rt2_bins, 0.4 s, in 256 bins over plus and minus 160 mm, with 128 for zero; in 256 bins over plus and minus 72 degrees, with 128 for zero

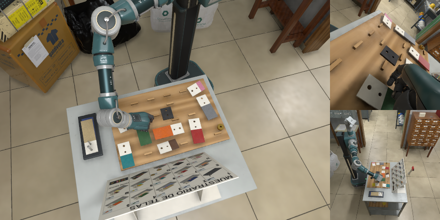R 343 -541 20, -1 -1 -100, 23 97 -1, 34, tips 15 13 111, 15 81 112, 6 43 75, -10 40 66, -21 39 60. Base. Camera 694 -665 946, -35 25 -90, 53 85 3

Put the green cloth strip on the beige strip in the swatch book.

0 128 127 125 128 128 128 188 128 134 124 129 123 124 128 128 128 128 128 128 128 128 128 128 128 128
